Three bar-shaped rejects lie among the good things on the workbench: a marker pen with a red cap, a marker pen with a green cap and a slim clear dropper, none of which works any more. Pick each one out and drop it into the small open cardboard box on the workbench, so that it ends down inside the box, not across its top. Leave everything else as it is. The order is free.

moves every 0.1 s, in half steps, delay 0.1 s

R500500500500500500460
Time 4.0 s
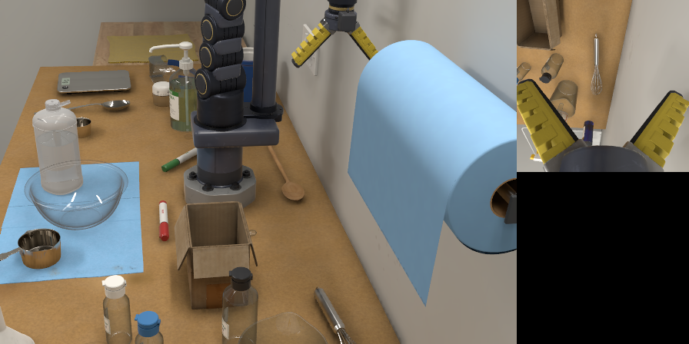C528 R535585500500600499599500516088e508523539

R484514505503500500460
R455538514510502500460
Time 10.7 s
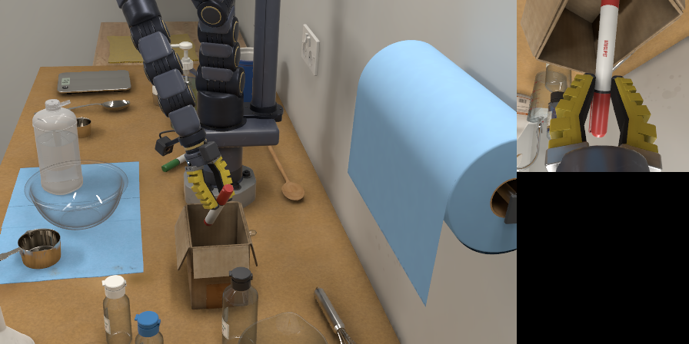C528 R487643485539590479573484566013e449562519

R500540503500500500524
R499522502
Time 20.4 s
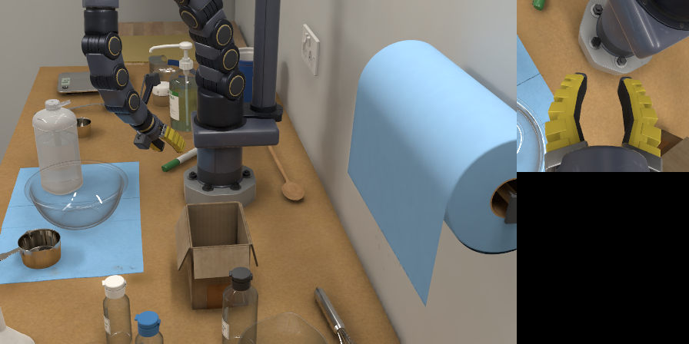C528 R458647549539574555590483459033e436561528

R475536598519512494500
R481542597518510496500
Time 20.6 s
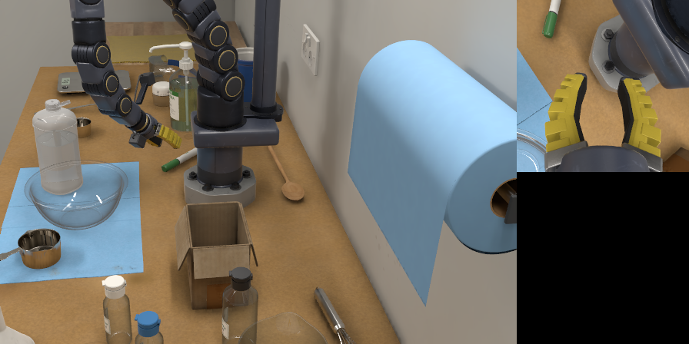C528 R455651560544569558587484453033e428567533

R486550597516510499500
R490558592512508504500
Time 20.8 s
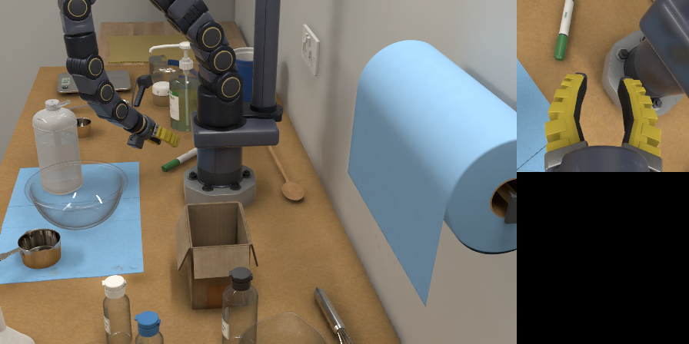C528 R453656571548564560584486448033e422574537

R494560587510506507500
R495556575506504509500
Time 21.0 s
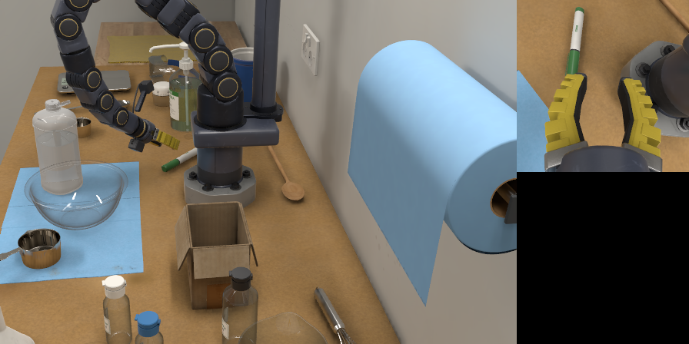C528 R452665584549562562583490445033e415588541

R498548558503502510500
R499528532502500507500
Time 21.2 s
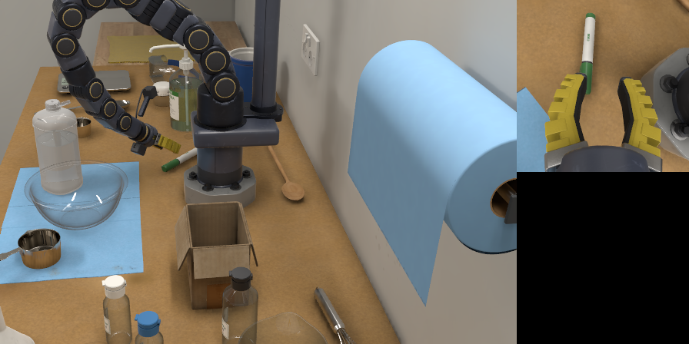C528 R451669589548562562582493444033e413592543

R500510510
hold
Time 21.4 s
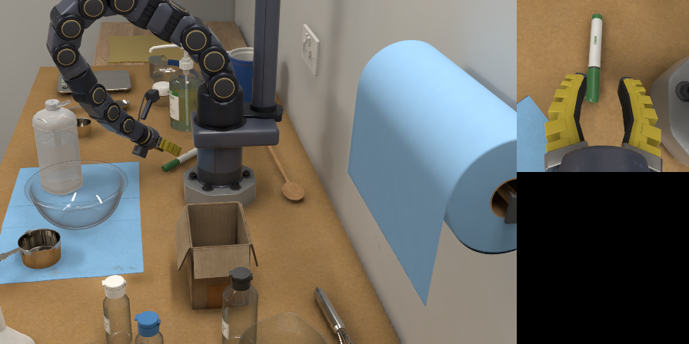C528 R452672592547563562583494444033e413597543

hold
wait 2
R506522519500498500500
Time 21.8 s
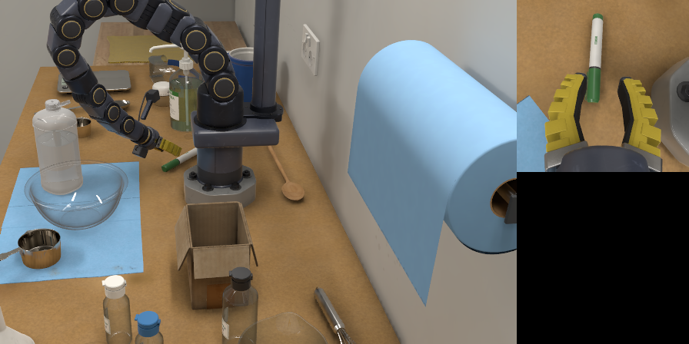C528 R451672592546563562583495444033e413597543

R512544538
R514546535500498500500
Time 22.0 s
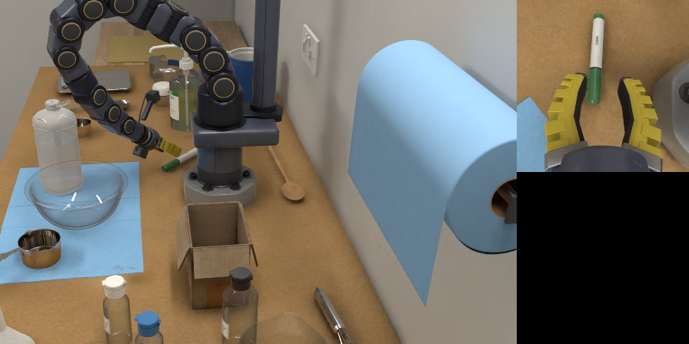C528 R452673594546563563583495445033e413600543

R512538524
R506530512
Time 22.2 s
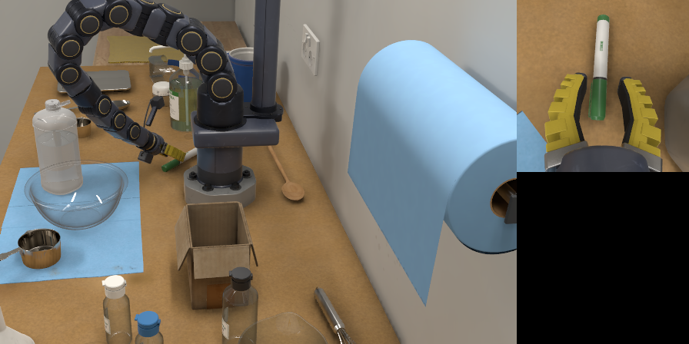C528 R454680598546563563583494445033e413611545

R502518507
R500508503
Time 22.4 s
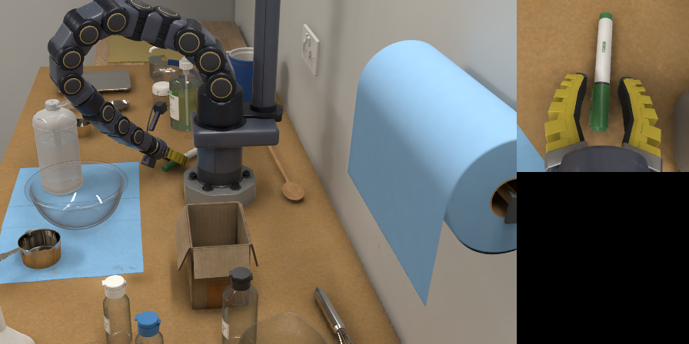C528 R455682599546563563583494445033e413612545

hold
hold
